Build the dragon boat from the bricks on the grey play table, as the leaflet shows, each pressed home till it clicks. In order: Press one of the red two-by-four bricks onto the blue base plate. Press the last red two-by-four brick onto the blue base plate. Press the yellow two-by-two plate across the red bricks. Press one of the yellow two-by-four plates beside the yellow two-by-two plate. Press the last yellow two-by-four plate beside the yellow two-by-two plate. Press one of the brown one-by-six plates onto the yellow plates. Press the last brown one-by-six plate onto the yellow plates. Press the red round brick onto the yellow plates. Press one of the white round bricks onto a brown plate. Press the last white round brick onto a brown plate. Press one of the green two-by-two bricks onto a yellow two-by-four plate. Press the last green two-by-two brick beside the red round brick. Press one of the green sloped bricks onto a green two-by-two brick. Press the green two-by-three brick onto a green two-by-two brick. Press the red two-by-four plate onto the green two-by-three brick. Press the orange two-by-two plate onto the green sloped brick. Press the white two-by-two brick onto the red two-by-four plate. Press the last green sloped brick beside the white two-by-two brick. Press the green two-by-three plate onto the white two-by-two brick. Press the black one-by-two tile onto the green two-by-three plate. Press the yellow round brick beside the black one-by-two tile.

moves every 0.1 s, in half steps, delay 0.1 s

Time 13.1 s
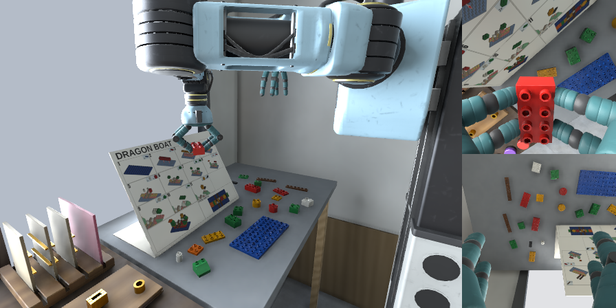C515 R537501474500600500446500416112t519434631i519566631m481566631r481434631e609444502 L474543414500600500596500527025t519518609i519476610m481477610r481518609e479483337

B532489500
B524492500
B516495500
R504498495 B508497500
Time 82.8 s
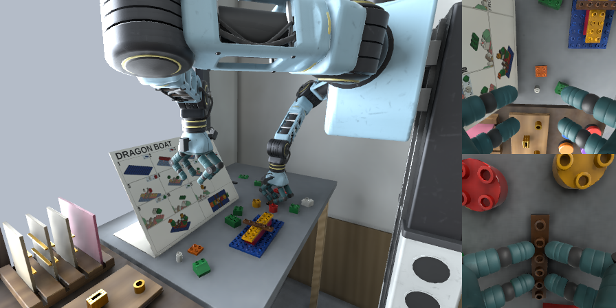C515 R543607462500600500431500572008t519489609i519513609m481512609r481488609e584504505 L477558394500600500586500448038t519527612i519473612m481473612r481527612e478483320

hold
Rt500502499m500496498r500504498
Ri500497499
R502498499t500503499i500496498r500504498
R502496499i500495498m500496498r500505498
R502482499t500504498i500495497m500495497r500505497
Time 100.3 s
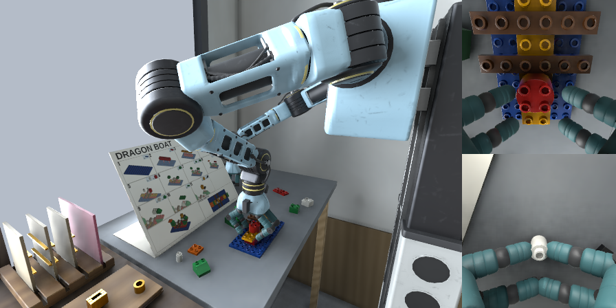C515 R501605494500600500505500600009t519488608i519513608m481505604r481494604e568512494 L514598395500600500585500448041t519528613i519471613m481472612r481528612e477504341

R525460524500492500500t500507496i500489493m500497498r500503498 L498474494500494500500
R551466540500486500500t500506497m500498499r500502499 L489468485500484500500
R572474515500480500500i500490494r500501499 L474474467500462500500
R577476457499474498500i500491494m500499499 L452486443500432500500
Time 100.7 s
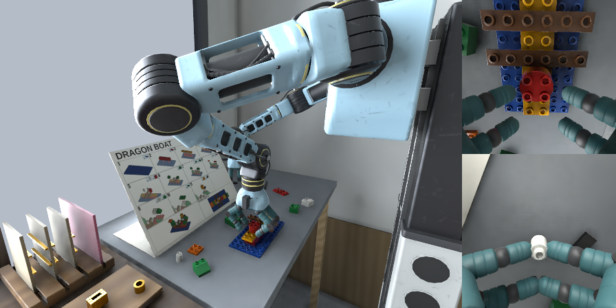C515 R505600497500600500501500600010t519487609i519513609m481506605r481494605e573509498 L513594394500600500587500451041t519528613i519471613m481472612r481528612e476502338

R575472399499472498500m500499499r500501499 L427500429500406500500
R571470365499470498500t500505497 L404506431500390500500
R567468353499468498500i500492495r500501500 L388508443498384501500
R565470350499466498500m500499500e500492503 L376508458498382501500
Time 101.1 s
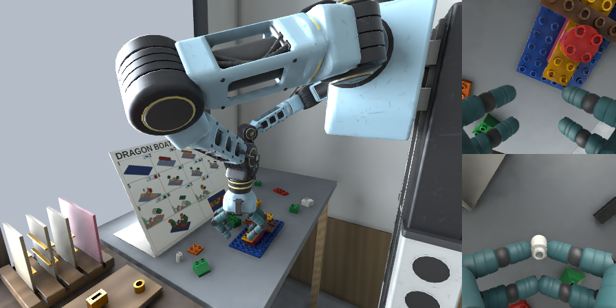C515 R517596486499600501485499599010t519487609i519513609m481506605r481493605e583505505 L503593384500600501600500496041t519528613i519471613m481472612r481528612e479499322

R556474349498462497500e478498494 L373508468498384501500e513486466
R543478344499458498500e457506482 L374508472500386500500
R528482340499454498500m500499499r500501499e433514465 L390508478500402500500
R510486335499448498500 L417514484500426503500
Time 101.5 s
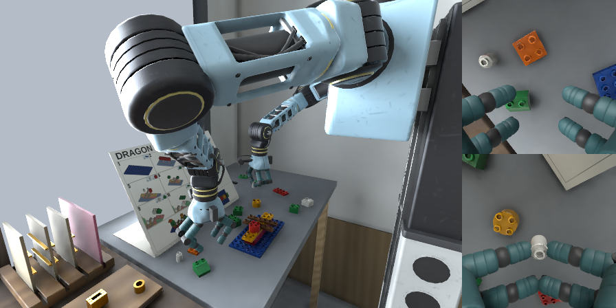C515 R526591461499600501465499593010t519487609i519513609m481506606r481493606e581504504 L482595378501600500580499560041t519528613i519471613m481472612r481528612e482497314

R495490336499444498500 L449514490500454503500
R486494337497442500500 L477510495
R482494341497442500500
R482494345497442500500 L500500500
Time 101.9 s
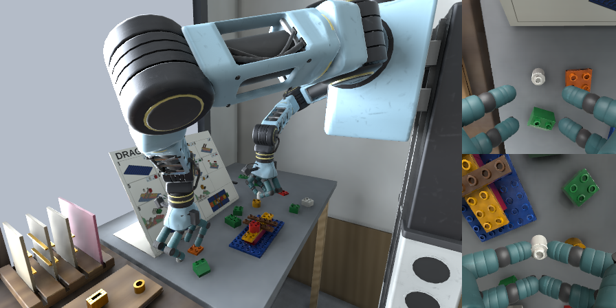C515 R526589434500600501437499578010t519487609i519513609m481506606r481493606e565508494 L470597375501600500554500584041t519528613i519471613m481472612r481528612e482497314

R486500367498450501500
R492510403498462501500
R495514445498476501500
R500510476
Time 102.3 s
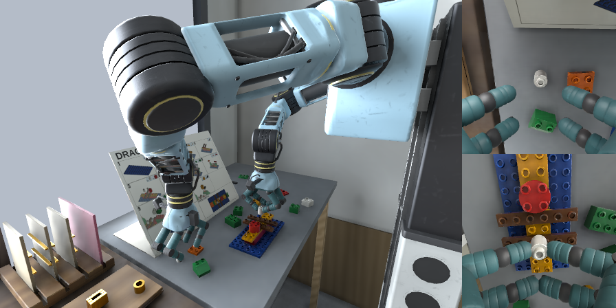C515 R524590410500600501417500556010t519487609i519513609m481506606r481493606e552511477 L470597375500600500554500584041t519528613i519471613m481472612r481528612e482497314

R501504492
hold
hold
hold
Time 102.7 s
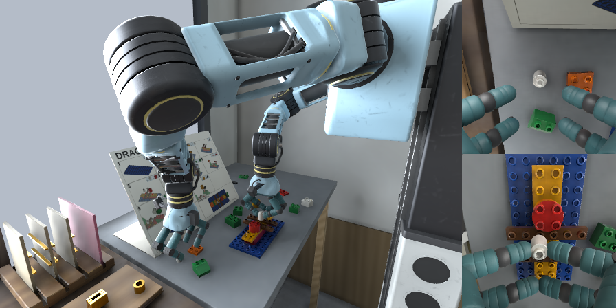C515 R523591407500600500414500551010t519487609i519513609m481506606r481493606e551512474 L470597375500600500554500584041t519528613i519471613m481472612r481528612e482497314

R501508502 L503520500t500497497i500507496m500503497r500497497
R501516502 L504540502
R501520502 L504550502i500502498
R503518500 L503542500t500496499i500502499m500504499r500496499
R503516500 L502526499t500498499i500504498m500502499r500498499
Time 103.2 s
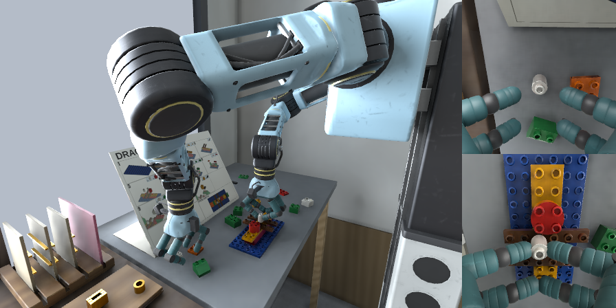C515 R523593407500600500414500551010t519487609i519513609m481506606r481493606e551513474 L470602376500600500554500584033t519526610i519477610m481475610r481525610e481500317

R503514500 Lt500495497i500510495m500508496r500492496
R503512500 Lt500498499i500503499m500503499r500497499
R503512500 L503500500i500498501m500500501r500500501
R504514502 Lt500501501m500498502r500502502
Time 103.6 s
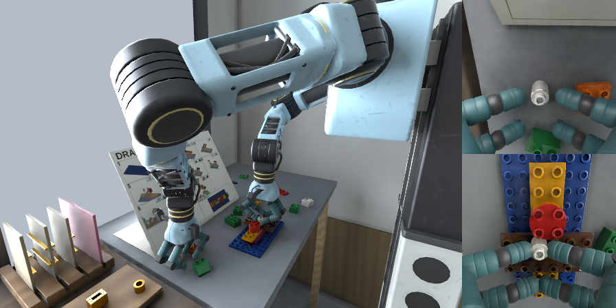C515 R523595407500600500414500552010t519487609i519513609m481506606r481493606e552514473 L470606375500600500554500584023t519521608i519482607m481480607r481520607e481501318

R504516502
Ri500491495r500502499
Rt500505499i500490495m500497498r500503498
R504506502i500489494m500497497
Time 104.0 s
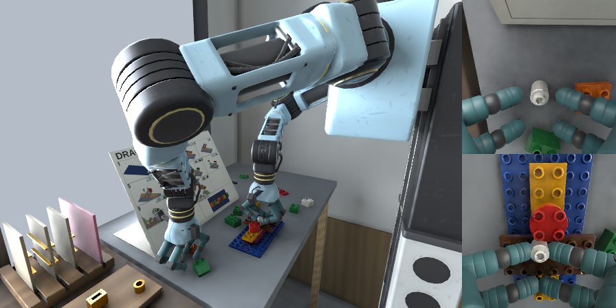C515 R523596407500600499414500551009t519488607i519514607m481506606r481493606e552514473 L470606375500600500554500584028t519522609i519478609m481478609r481522609e481501318

R504502502t500506498m500496497r500504497
R504502502
R504502502m500497498r500503498
hold
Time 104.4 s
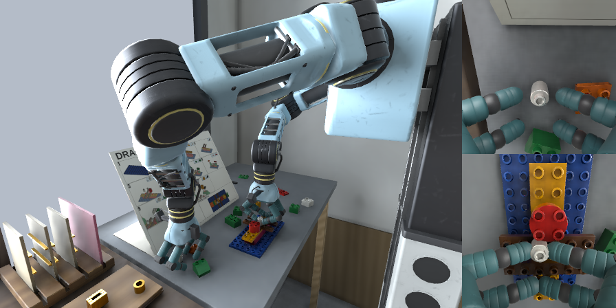C515 R523596407500600499414500552009t519488608i519514607m481506605r481494605e552514473 L470606375500600500554500584028t519522609i519478609m481478609r481522609e481502318

hold
hold
hold
Rt500506497i500490495m500498499r500502499 L503498500
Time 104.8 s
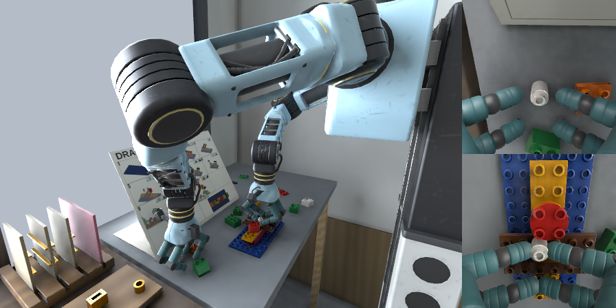C515 R523596407500600500414500552010t519488608i519513608m481506605r481494605e552514473 L470606375500600500554500584028t519522609i519478609m481478609r481522609e481501318

Rt500505497r500501499
Ri500491495m500499499
L501498502
hold
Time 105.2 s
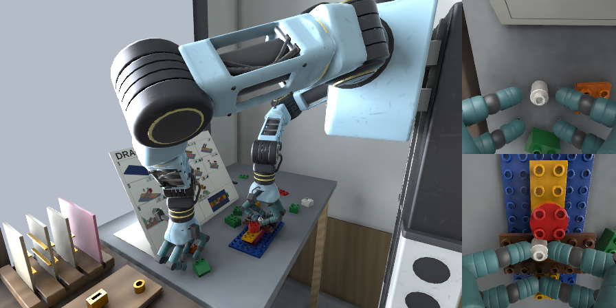C515 R523596407500600500414500552010t519487609i519513608m481506606r481493605e552514473 L470606375500600500554500584028t519522609i519478609m481478609r481522609e481501318

hold
R502502499 L503498500
R501504494
R501506494
R502508496 L503498500
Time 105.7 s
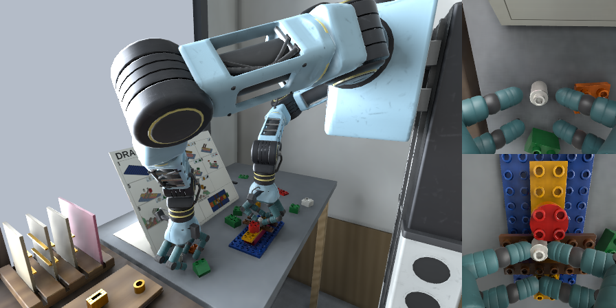C515 R523596407500600500414500552010t519487609i519513608m481506605r481493605e552514473 L470606376500600500554500584028t519522609i519478609m481478609r481522609e481501318

R502508499
hold
R503500500
R503496500t500506497i500490495m500497498r500502498
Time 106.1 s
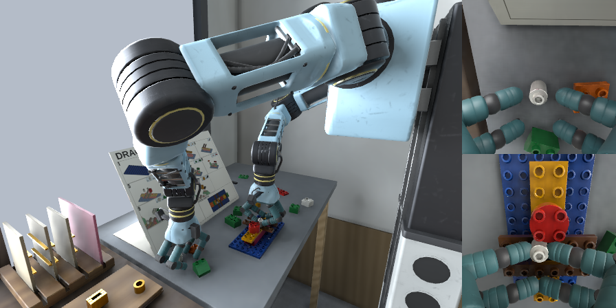C515 R523597406500600499414500552010t519487608i519513607m481506605r481493605e552515472 L470606376500600500554500584028t519522609i519478609m481478609r481522609e481501318

R502496499r500503498
hold
hold
hold
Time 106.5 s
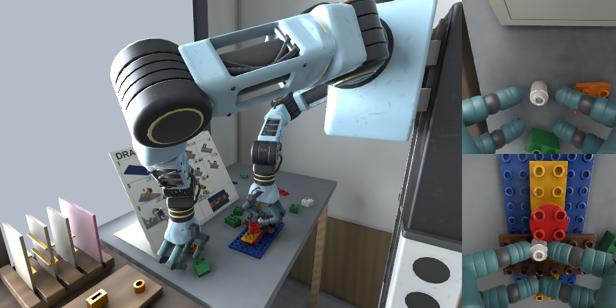C515 R523596406500600500414500551010t519487609i519513608m481506605r481493605e551514472 L470606376500600500554500584028t519522609i519478609m481478609r481522609e481501318

Rm500498499r500502499
hold
R502498503t500506497i500491495m500499499r500501499
hold
R502500503r500501499
hold
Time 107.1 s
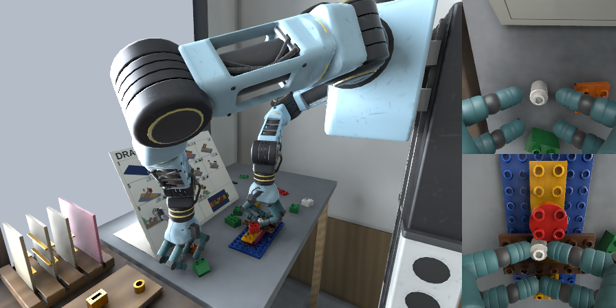C515 R523596407500600500414500551010t519487609i519513609m481506605r481493605e551514472 L470606376500600500554500584028t519522609i519478609m481478609r481522609e481501318

Ri500492495
R503500500r500501500
Rt500505497m500499500
hold
R500502497
R499504496
R499508496
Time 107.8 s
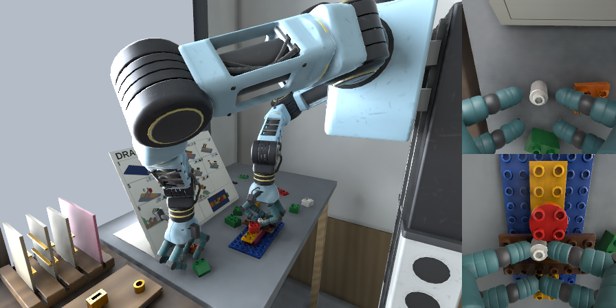C515 R523596406500600500414500551010t519487609i519513609m481506606r481493606e551514472 L470606376500600500554500584028t519522609i519478609m481478609r481522609e481501318

R500510497
hold
hold
R502500499t500506497m500498498r500502498
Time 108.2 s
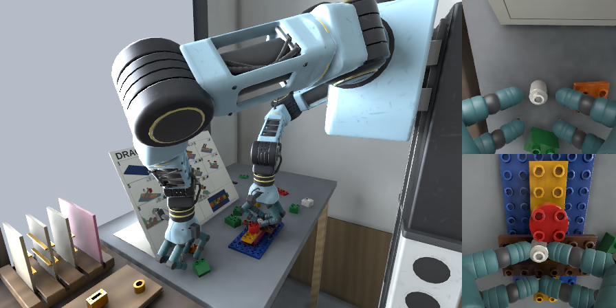C515 R522597406500600500414500551010t519487608i519513608m481506606r481493606e551515472 L470606376500600500554500584028t519522609i519478609m481478609r481522609e481501318

R502496499i500491496
R502494499
Ri500491495
hold
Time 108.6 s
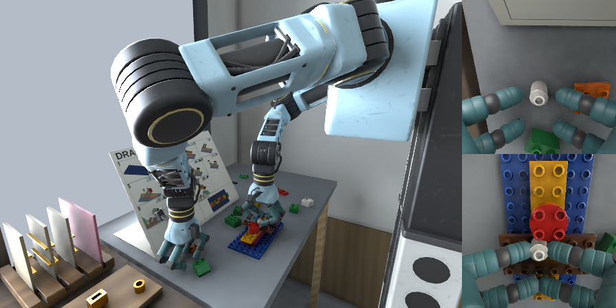C515 R522596406500600500414500551010t519487609i519513609m481506605r481493605e551515472 L470606376500600500554500584028t519522609i519478609m481478609r481522609e481501318

hold
hold
R500500497
R499504496
R499506496t500505497i500492495m500499500r500501500
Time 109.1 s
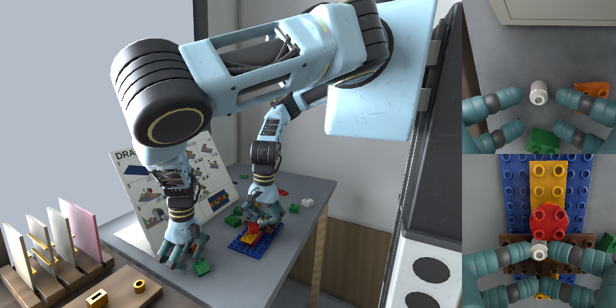C515 R522596406500600500414500551010t519487609i519513609m481506605r481493605e551514471 L470606376500600500554500584028t519522609i519478609m481478609r481522609e481501318

R500510497
hold
hold
R502500499
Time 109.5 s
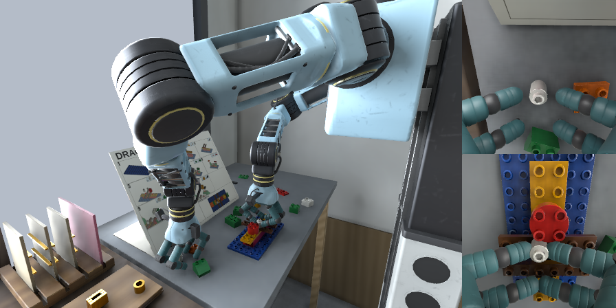C515 R522597405500600500414500551010t519487608i519513608m481506606r481493606e551515471 L470606376500600500554500584028t519522609i519478609m481478609r481522609e481501318

R502494499t500506497i500491496m500498498r500502498
R503492500
hold
hold
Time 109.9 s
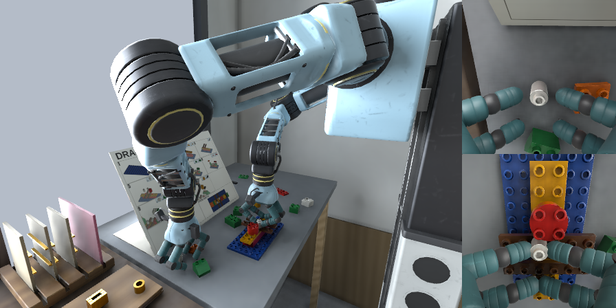C515 R522596405500600500414500551010t519487609i519513609m481506606r481493605e551515471 L470606376500600500554500584028t519522609i519478609m481478609r481522609e481501318

R503498500
hold
Rt500505497i500492495m500499500r500501500
R500500500
R500502500
